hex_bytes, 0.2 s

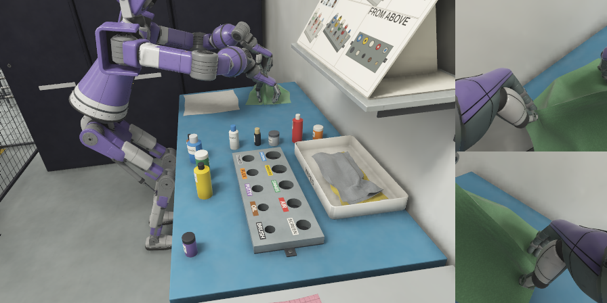R 135 582 1383, 0 100 0, 100 0 -5, 43, tips 14 16 125, 21 73 125, 4 74 125, -13 73 121. L 141 509 1552, 1 100 0, -100 1 -7, 0, tips 13 -38 124, 17 -51 125, 4 -49 124, -12 -47 122. Base. Camera 597, -4 52 85, 100 8 0

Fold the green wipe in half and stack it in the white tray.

8027FF7F98008008009A87FF7E48018007D88008007DB8008007D8800800800800800800800FE6800800800800800800800800800800800800800800800
